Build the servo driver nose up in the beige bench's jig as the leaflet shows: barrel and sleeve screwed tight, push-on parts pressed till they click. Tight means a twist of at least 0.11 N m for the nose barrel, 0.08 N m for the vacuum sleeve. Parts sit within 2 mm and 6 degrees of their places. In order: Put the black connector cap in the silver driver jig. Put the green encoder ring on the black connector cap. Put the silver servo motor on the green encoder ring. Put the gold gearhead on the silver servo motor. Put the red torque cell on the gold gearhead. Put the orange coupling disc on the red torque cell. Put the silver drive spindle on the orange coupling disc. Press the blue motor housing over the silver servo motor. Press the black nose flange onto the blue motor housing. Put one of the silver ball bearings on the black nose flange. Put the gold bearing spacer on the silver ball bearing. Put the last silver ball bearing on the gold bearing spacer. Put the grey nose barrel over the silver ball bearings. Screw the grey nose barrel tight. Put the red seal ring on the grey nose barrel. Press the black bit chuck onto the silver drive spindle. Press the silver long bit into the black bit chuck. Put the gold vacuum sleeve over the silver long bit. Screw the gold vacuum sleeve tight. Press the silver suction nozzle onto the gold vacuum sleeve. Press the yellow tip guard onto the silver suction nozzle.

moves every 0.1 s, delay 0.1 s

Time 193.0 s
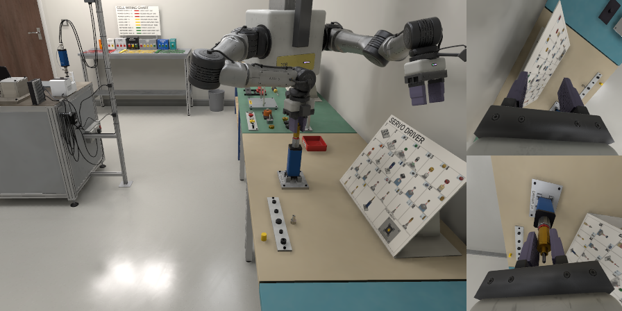C525 R557607530500600500598500518021e480549505 L631564469516593468408502460055e633541563

R500500500500557500500
R500500500500557500500
R500500500500558500500e499503500
R500500500500558500500
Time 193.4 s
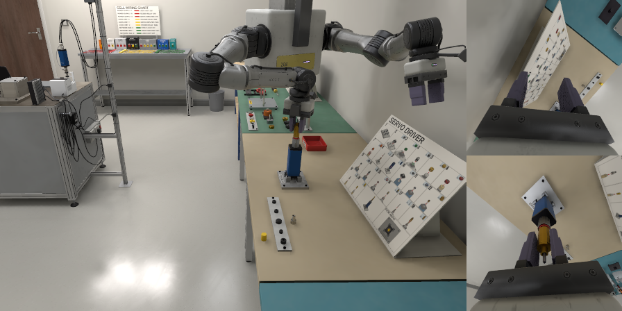C525 R557607530500600500577500437021e479551505 L631564469516593468408502460055e633541563

R500500500500557500500
R501500500500557500500
R501500500500558500500
R500500500500557500500
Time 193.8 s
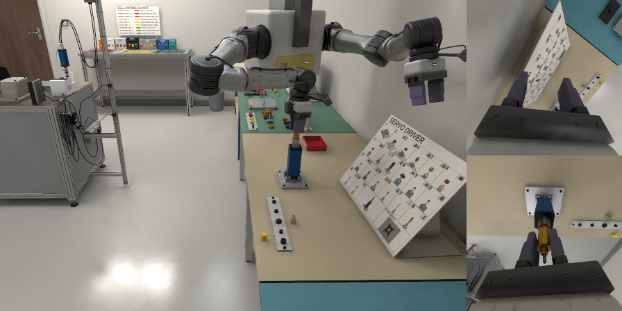C525 R557607530500600500501500400021e479554505 L631564469516593468408502460055e633541563

R500500500500557500500e499503501
R500500500500557500500
R501500500500557500500
R500500500500558500500
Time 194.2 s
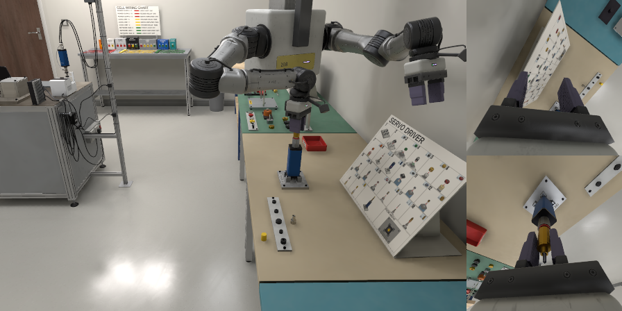C525 R557607530499600500425500434021e479556506 L631564469516593468408502460055e633541563

R500500500500558500500e499504501
R500500500500557500500
R500500500500557500500
R500500500500557500500
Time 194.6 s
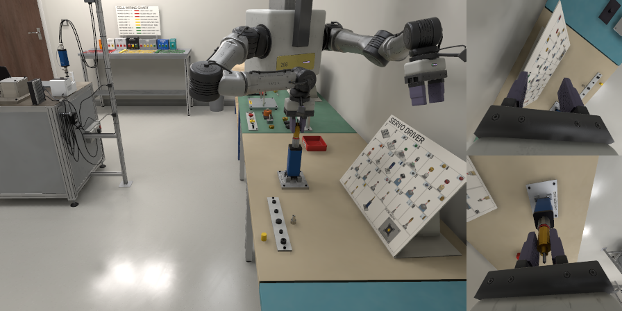C525 R557607530500600500401500515021e479559507 L631564469516593468408502460055e633541563

R500500500500556500500
R500500500500551500500e500503501
R500500500500546500500
R500500499500535500500e499511503
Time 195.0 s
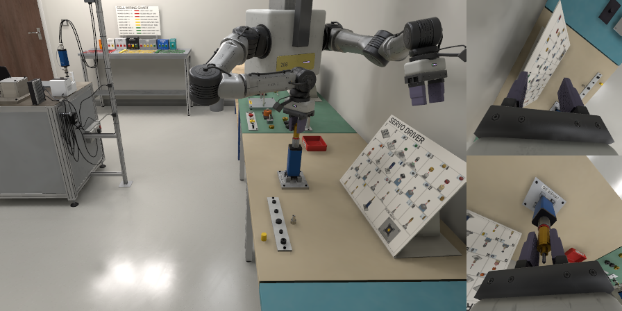C525 R557607530500600501440499580021e478561507 L631564469516593468408502460055e633541563

R500500500500517500500
R500500500499504500510
hold
hold
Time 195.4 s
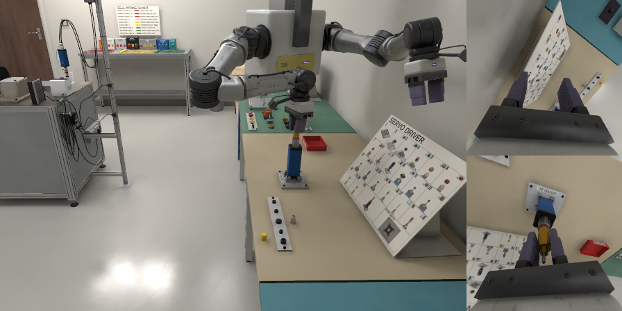C525 R557607530500600500453500588025e478564508 L631564469516593468408502460055e633541563

hold
hold
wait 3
R500500500500476500500
R500500500500451500500
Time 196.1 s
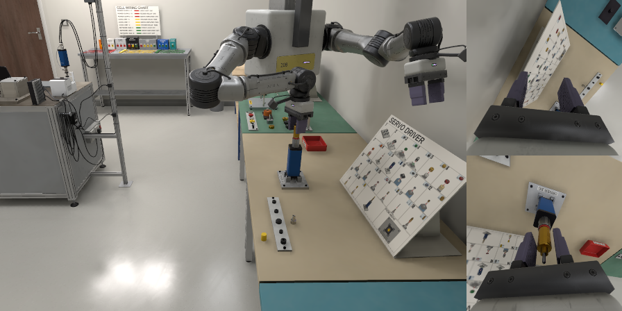C525 R557607530500600500441500581031e478564508 L631564469516593468408502460055e633541563

R500500500500443500500
R500500500500443500500
R500500500500443500500
R500500500500443501500e501491497
